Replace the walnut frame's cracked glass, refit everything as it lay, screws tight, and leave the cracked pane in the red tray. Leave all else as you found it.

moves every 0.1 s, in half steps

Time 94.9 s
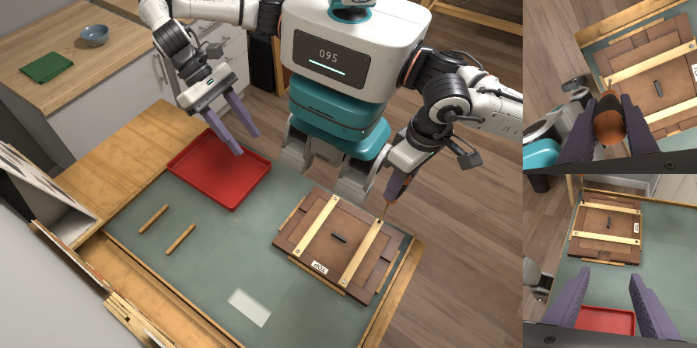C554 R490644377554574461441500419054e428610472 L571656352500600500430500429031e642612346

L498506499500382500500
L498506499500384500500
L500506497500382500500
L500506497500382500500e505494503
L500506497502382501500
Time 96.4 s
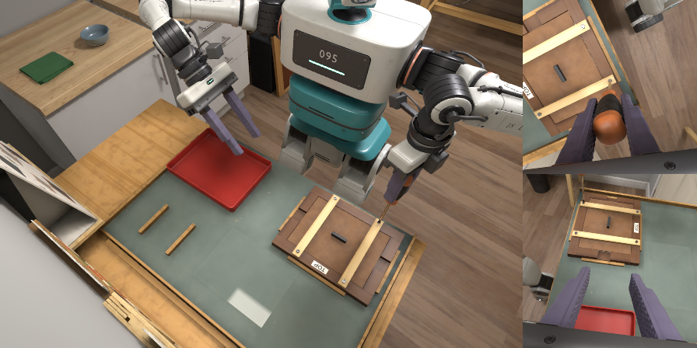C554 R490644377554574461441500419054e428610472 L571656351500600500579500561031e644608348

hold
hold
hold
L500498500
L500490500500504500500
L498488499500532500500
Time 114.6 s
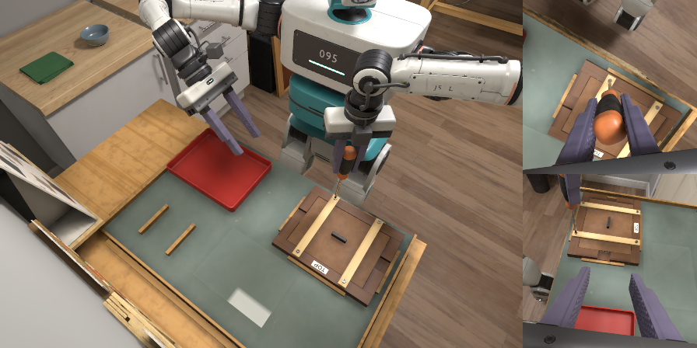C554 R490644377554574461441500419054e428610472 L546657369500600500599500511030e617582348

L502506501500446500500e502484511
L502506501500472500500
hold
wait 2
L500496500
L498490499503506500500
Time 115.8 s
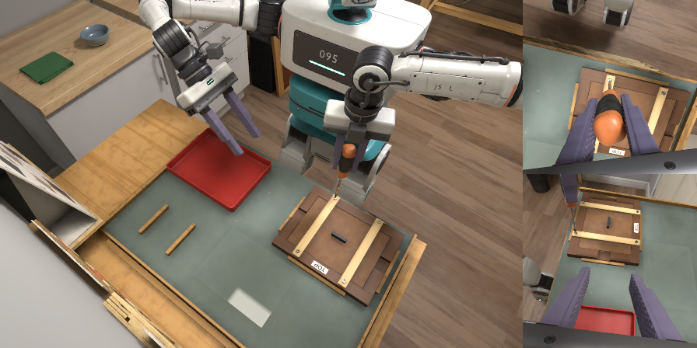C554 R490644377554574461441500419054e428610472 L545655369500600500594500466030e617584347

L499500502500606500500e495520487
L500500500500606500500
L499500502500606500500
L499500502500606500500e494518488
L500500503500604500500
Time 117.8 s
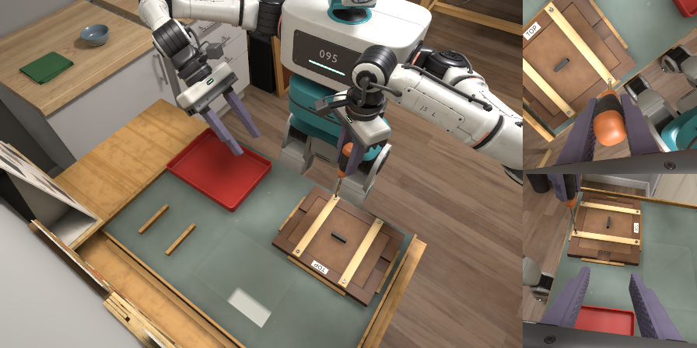C554 R490644377554574461441500419054e428610472 L546655370500600500468500595030e610607336

L500510500500516500500
L499510502500484500500
L499508502500462500500
L500506500500428500500
L499506502500398500500e509484504
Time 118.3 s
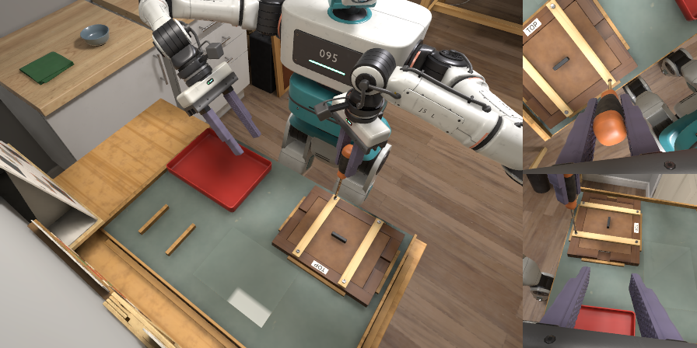C554 R490644377554574461441500419054e428610472 L546657370500600500448500585030e611607336

L499506502500384500500
L499506502500382500500
L499506502500382500500e510478507
L500506500500382500500
L498506499500382500500
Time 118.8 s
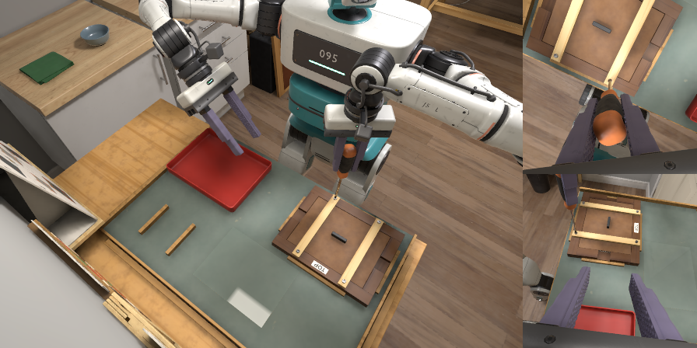C554 R490644377554574461441500419054e428610472 L546657370500600500400500492030e613601338

L498506499500382500500e506478509
L498506499500382500500
L498506499500382500500
L498506499501382498500e504478508
L500506497501382498500
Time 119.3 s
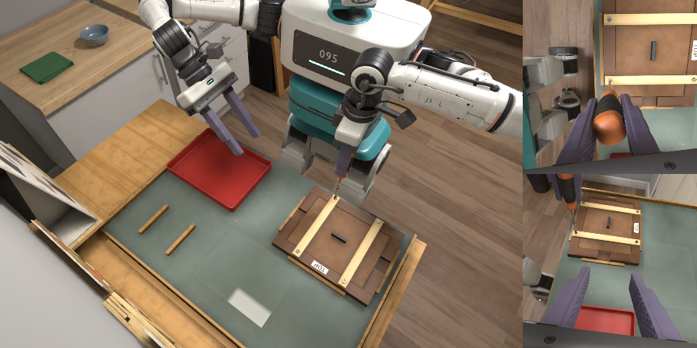C554 R490644377554574461441500419054e428610472 L545657370500600500463500407030e614595340

L500506497500382500500e506478512
L501506498500382500500
L501506498500382500500e506478512
L501506498501384498500
L501506498501384498500e505476513
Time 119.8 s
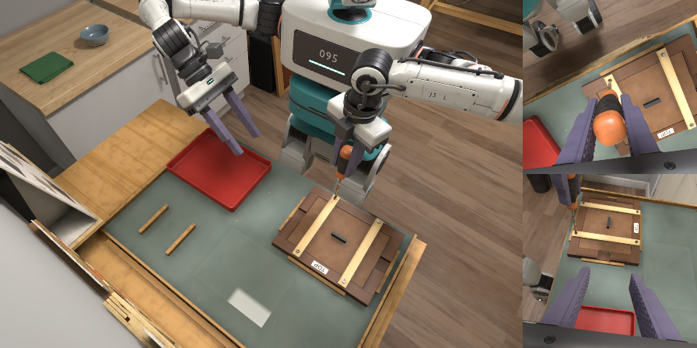C554 R490644377554574461441500419054e428610472 L545657369500600500567500426030e616589343

L503506500500382500500
L503506500500382500500
L503506500500386500500e506476516
L503506500502412501500
L503506500502446501500
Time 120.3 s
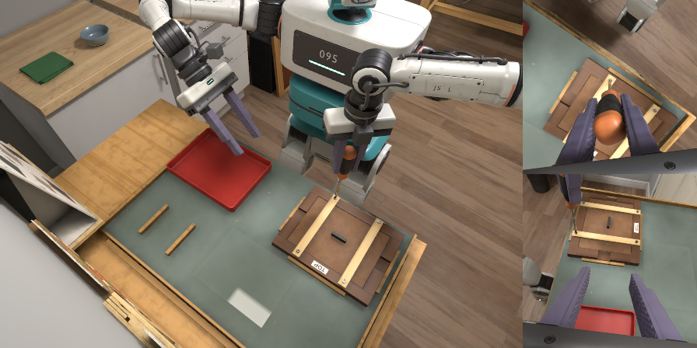C554 R490644377554574461441500419054e428610472 L546657369500600500598500517030e617583348

L500506500500472500500
hold
hold
hold
L501498498
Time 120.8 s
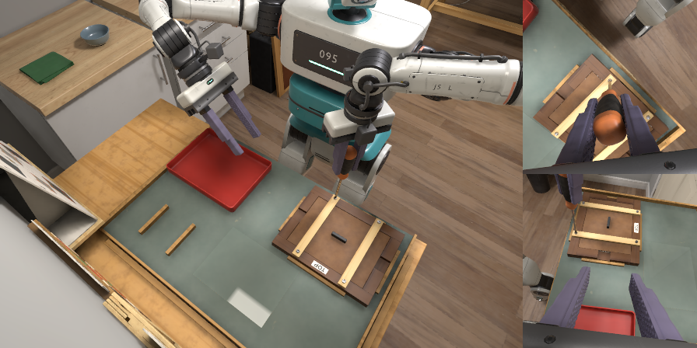C554 R490644377554574461441500419054e428610472 L546657369500600499596500529030e617582348

L500490500502506501500
L500488500500534500500
L498494499500564500500e495506494
L497498500500586500500
L497498500500600500500
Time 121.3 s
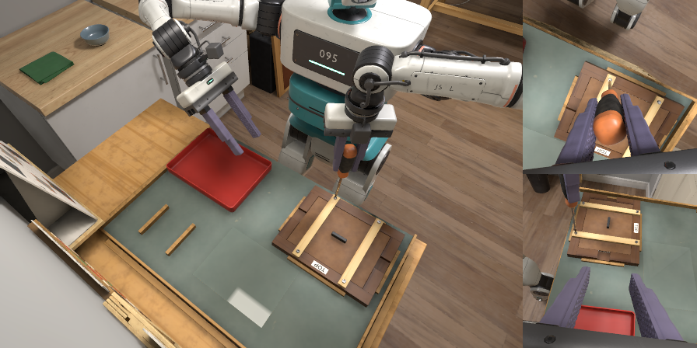C554 R490644377554574461441500419054e428610472 L545655369500600500599500486030e617584346

L499500502500604500500
L499500502500606500500e494520488
L499500502500606500500
L499500502500606500500
L499500502500606500500e493518490
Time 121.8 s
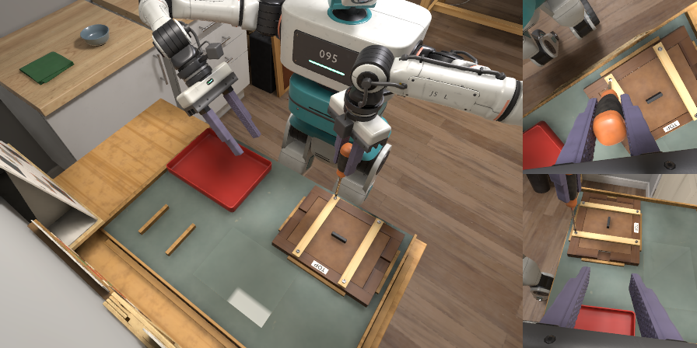C554 R490644377554574461441500419054e428610472 L545655369500600500540500408030e615591342

L500500503500606500500
L500500503498606499500
L502500501500606500500e494518491
L502500501500606500500
L502500501499604502500
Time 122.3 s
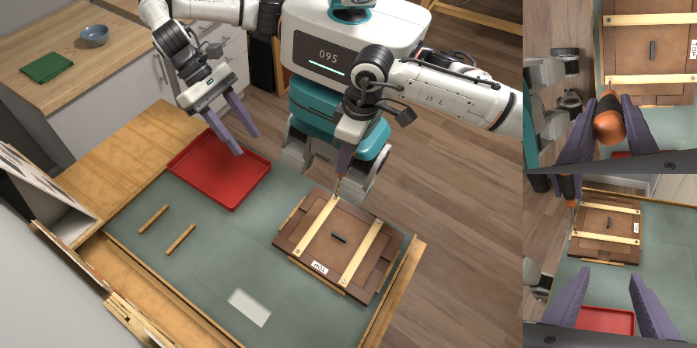C554 R490644377554574461441500419054e428610472 L545655370500600500443500418030e613596340

L502500501500606500500e499516492
L502500501500606500500
L502500501500606500500
L503500500500606500500
L503500500500606500500e497518493
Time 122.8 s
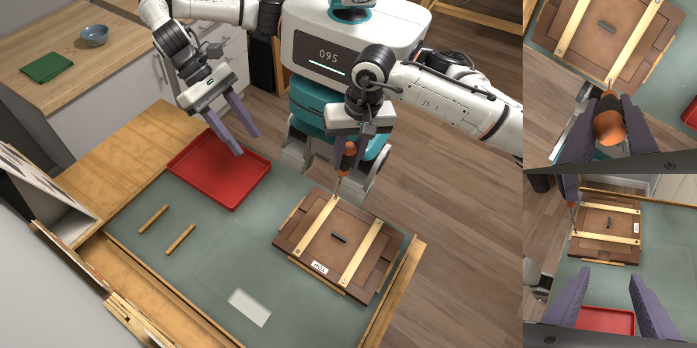C554 R490644377554574461441500419054e428610472 L546655370500600500400500505030e612602337

L503500500500606500500
L501500498500606500500
L501500498500606500500e496518495
L501500498500604500500
L500500500500596500500
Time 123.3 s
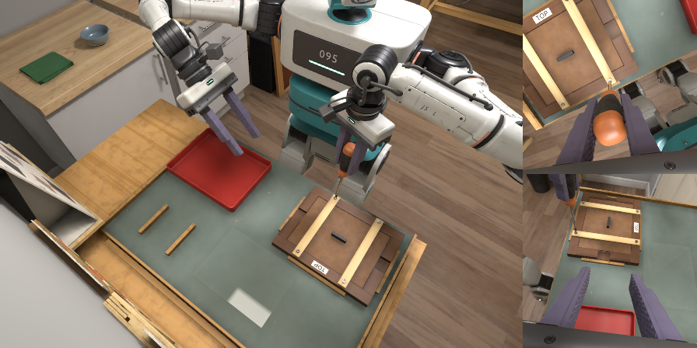C554 R490644377554574461441500419054e428610472 L546655370500600500451500587030e610607336

L500506500500560500500
L500512500500518500500
L500510500500486500500
L500508500500462500500e509492501
L500506500500428500500e509484504
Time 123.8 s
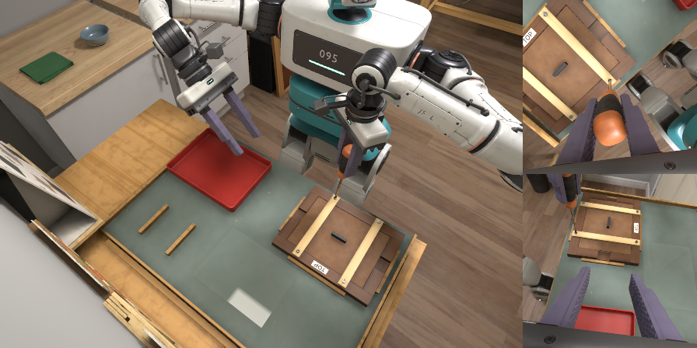C554 R490644377554574461441500419054e428610472 L546657370500600500467500595030e610609335

L499506502500398500500
L499506502500384500500
L497506500500382500500e508478506
L497506500500382500500
L497506500500382500500
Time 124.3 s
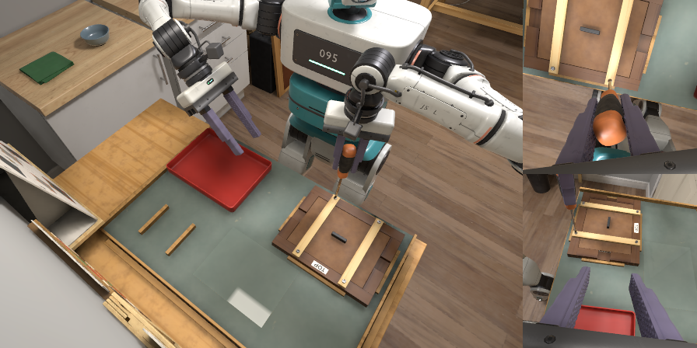C554 R490644377554574461441500419054e428610472 L546657370500600500401500515030e612603337

L498506499500382500500e510480507
L498506499500382500500
L498506499500382500500
L498506499500382500500e506478509
L500506497500382500500
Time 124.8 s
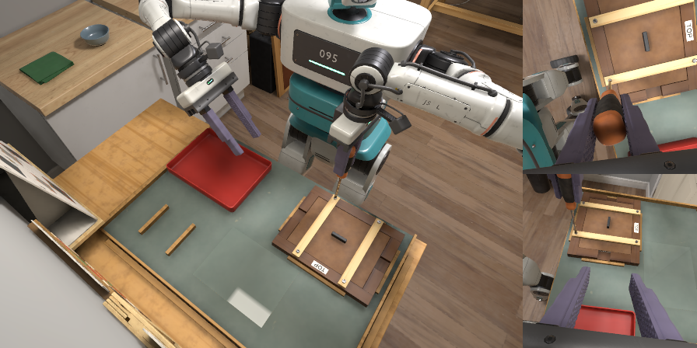C554 R490644377554574461441500419054e428610472 L545657370500600500443500418030e613597339

L500506497500382500500e507478510
L500506497500382500500
L500506497500382500500e506478512
L500506497500382500500
L501506498500382500500
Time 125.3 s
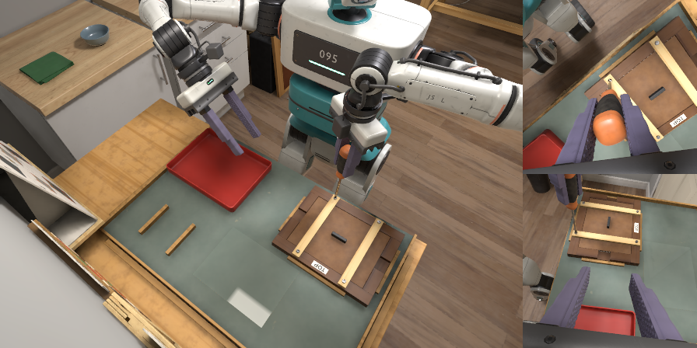C554 R490644377554574461441500419054e428610472 L545657369500600500549500413030e615591342

L502506497500382500500e508476513
L502506497502382501500
L503506500500382500500
L503506500500388500500e506474516
L503506500501414498500
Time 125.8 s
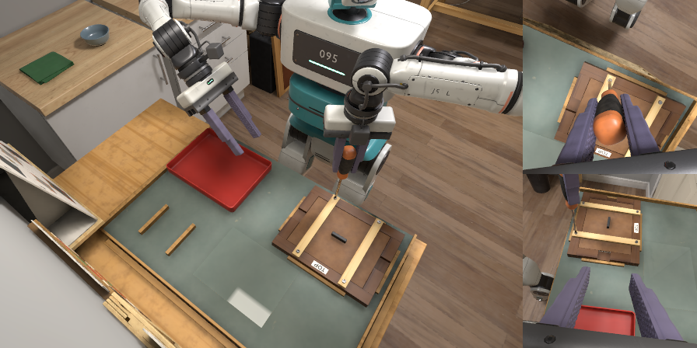C554 R490644377554574461441500419054e428610472 L546657369500600500600500503030e617585346

L501506498500444500500
L500506500500472500500
L500506500
hold
L500506500502498501500
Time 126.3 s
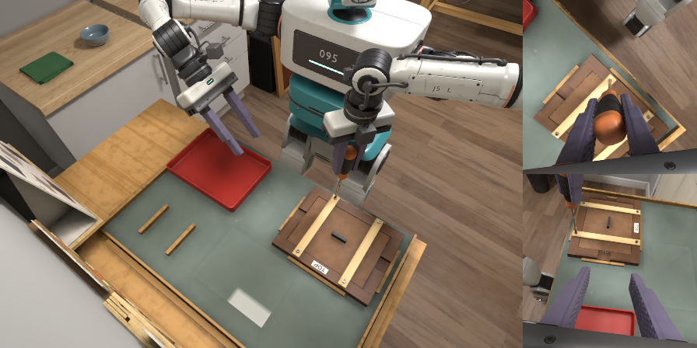C554 R490644377554574461441500419054e428610472 L546657369500600500596500529030e617583347

hold
L500504500
L500498500
L500490500500506500500
L500488500500532500500
L499494502500564500500
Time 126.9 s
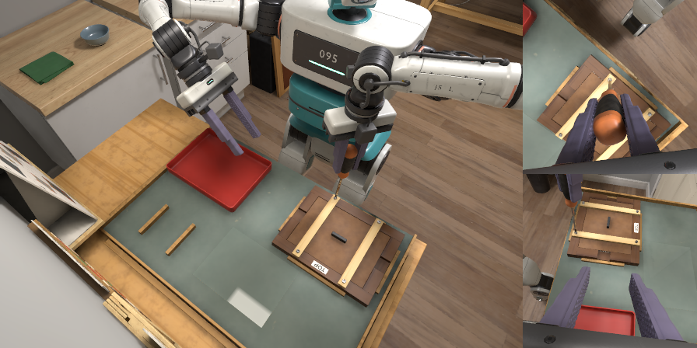C554 R490644377554574461441500419054e428610472 L546655369500600500598500518030e617584347

L497498500500588500500e495516489
L498500499500600500500
L497500500500604500500
L499500502500606500500e494518488
L499498502500606500500
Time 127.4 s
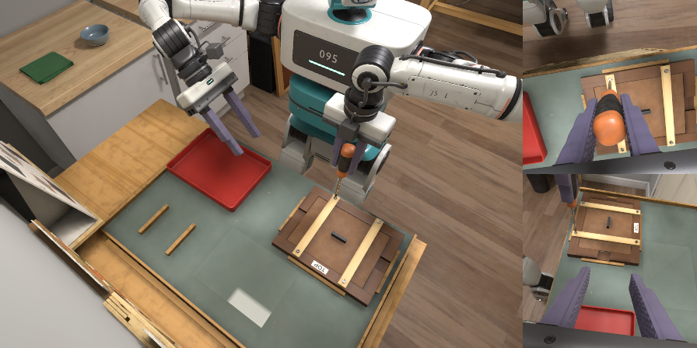C554 R490644377554574461441500419054e428610472 L545655369500600500580500440030e616589343

L500500503500606500500
L499500502500606500500e493520490
L499500502500606500500
L500500503500606500500
L502500501500606500500e496516492
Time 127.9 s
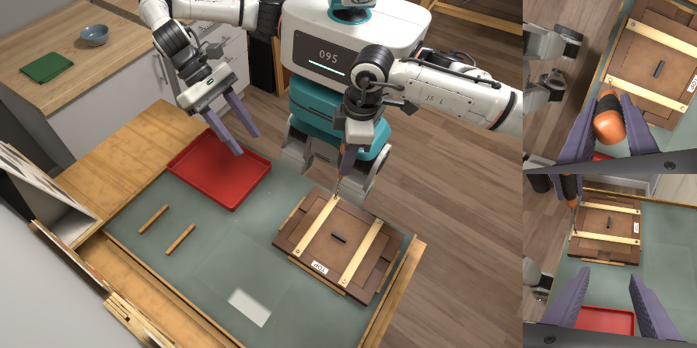C554 R490644377554574461441500419054e428610472 L545655370500600500480500402030e613596340

L502500501500604500500
L503500502500604500500
L502500501499606502500e496520492
L502500501499606502500
L502500501500606500500
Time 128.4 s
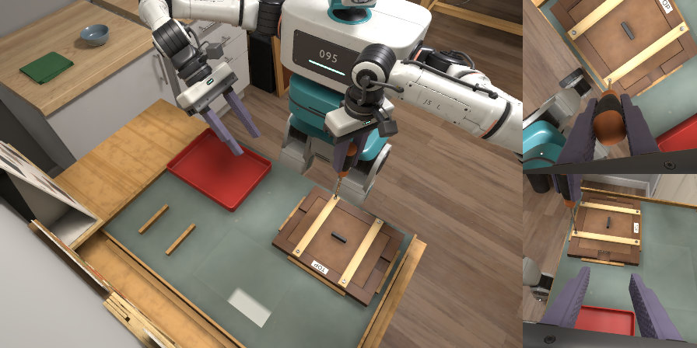C554 R490644377554574461441500419054e428610472 L546655370500600500406500465030e612601338

L503500500500606500500e495520494
L501500498500606500500
L503500500500606500500e496516495
L501500498500606500500
L501500498500606500500
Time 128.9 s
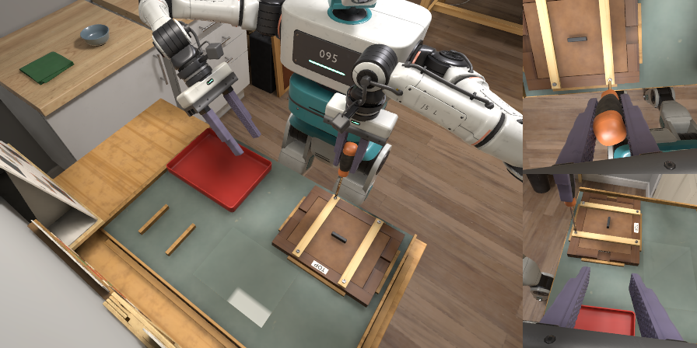C554 R490644377554574461441500419054e428610472 L546655370500600500421500561030e610606336

L500500500500606500500e498504499
L501500498500598500500e506494502
L501504498500560500500
L500510500500518500500
L500512500500486500500
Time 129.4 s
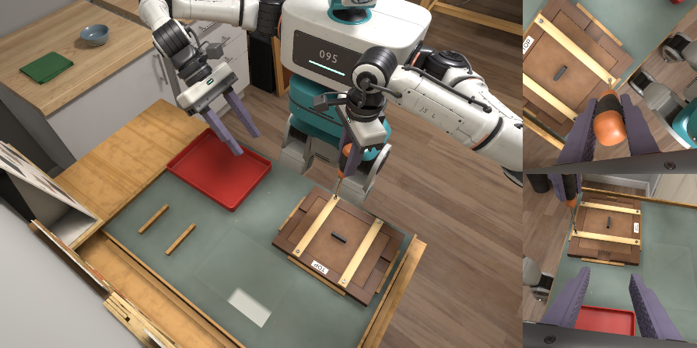C554 R490644377554574461441500419054e428610472 L546656370500600500476500597030e610608336

L500510500500460500500
L499506502500426500500e508486503
L499506502500398500500
L499506502500386500500
L499506502500382500500e507480507
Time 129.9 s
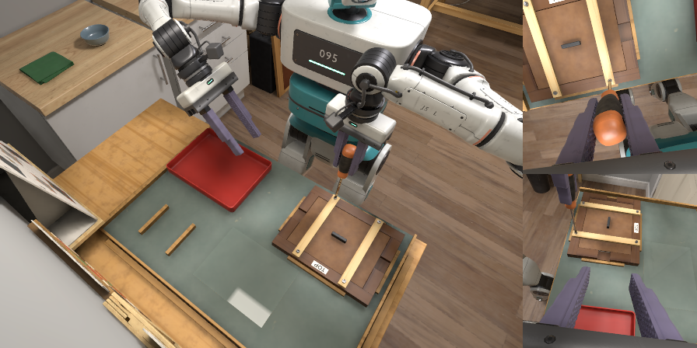C554 R490644377554574461441500419054e428610472 L546657370500600500417500556030e612604337

L499506502500382500500
L497506500500382500500e507478507
L498506499500382500500
L498506499500382500500
L498506499500382500500e506478509
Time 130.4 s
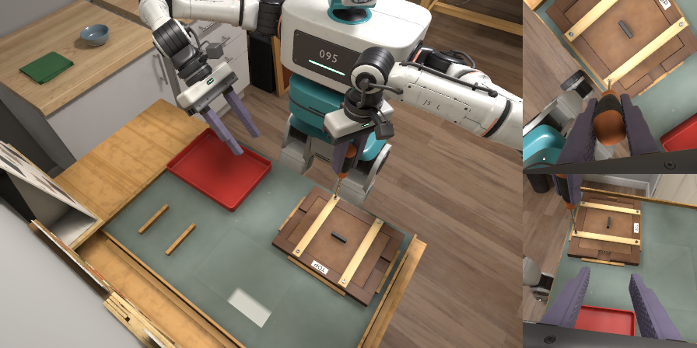C554 R490644377554574461441500419054e428610472 L545657370500600500413500450030e613599339

L498506499501382498500
L498506499500382500500
L500506497500382500500
L500506497500382500500
L500506497500382500500
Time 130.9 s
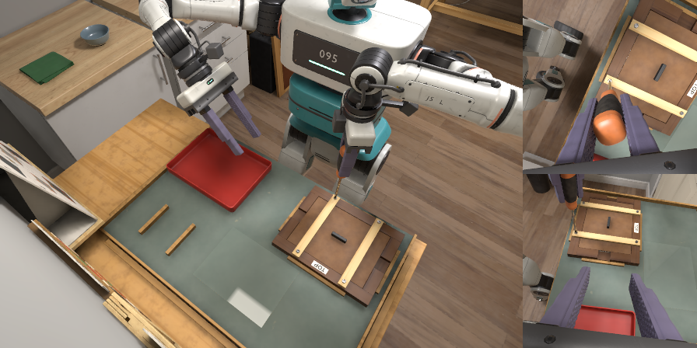C554 R490644377554574461441500419054e428610472 L545657370500600500507500400030e614593341

L500506497500382500500e507478510
L501506498500382500500
L501506498500382500500
L502506497500382500500e508478513
L504506498500382500500
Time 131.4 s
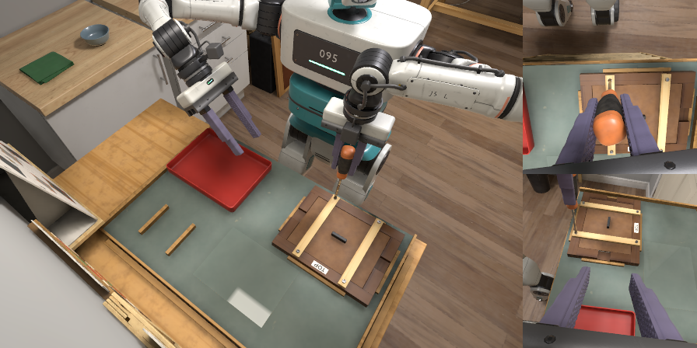C554 R490644377554574461441500419054e428610472 L545657369500600500592500462030e616587344

L503506500500388500500e508476516
L503506500500414500500
L500506500500444500500
L500506500500472500500
hold
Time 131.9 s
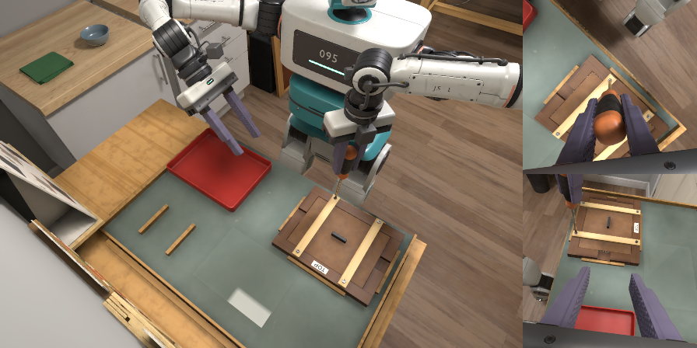C554 R490644377554574461441500419054e428610472 L546656369500600500596500529030e617583347

hold
L500498500
L500490500502504501500
L500488500502532501500
L500494500500564500500e497508493
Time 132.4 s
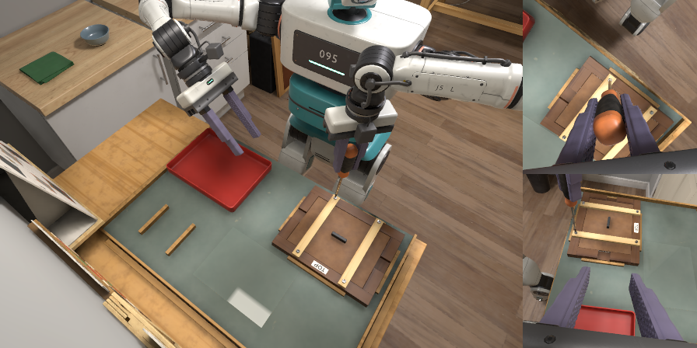C554 R490644377554574461441500419054e428610472 L546655369500600500599500512030e618584347

L497498500500588500500
L497498500500600500500
L497500500500604500500e492520487
L499500502500606500500
L499500502498606499500
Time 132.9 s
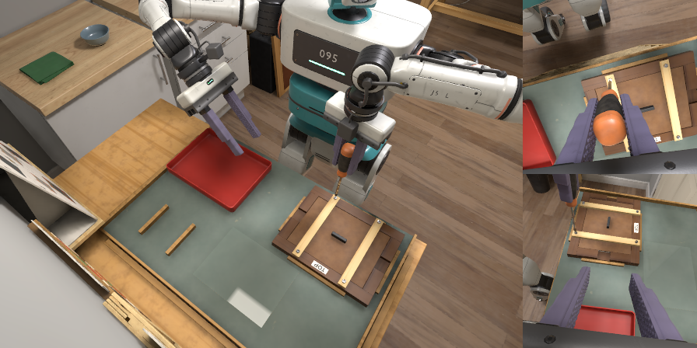C554 R490644377554574461441500419054e428610472 L545655369500600500566500425030e616589343

L499500502498606499500e493516490
L500500503500606500500
L500500503500606500500
L500500503500606500500e495520489
L502500501500606500500
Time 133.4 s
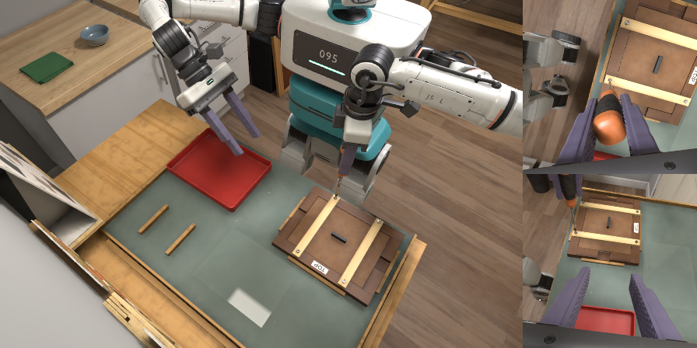C554 R490644377554574461441500419054e428610472 L545655370500600500471500404030e614595340

L502500501500606500500
L502500501500606500500e496518492
L502500501500606500500
L502500501500606500500
L502500501500606500500e495518494
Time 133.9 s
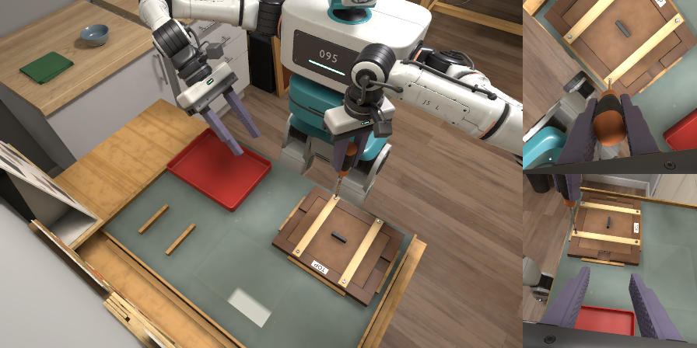C554 R490644377554574461441500419054e428610472 L546655370500600500403500475030e612601338

L503500500500606500500
L503500500500606500500
L501500498500606500500e495518494
L501500498500606500500
L501500498500604500500
